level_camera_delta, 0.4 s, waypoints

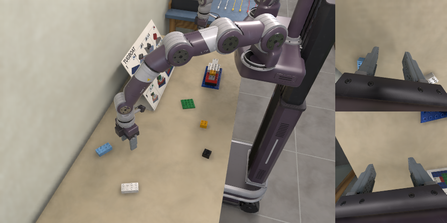R 213 820 1449, 0 100 0, -26 0 -97, 72. L -145 892 706, 0 100 0, 65 0 -76, 53. Base. Camera 954, 1 71 71, 100 -2 0

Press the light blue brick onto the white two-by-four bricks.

R493502500500500499500 L494505500500500499500 B584520499
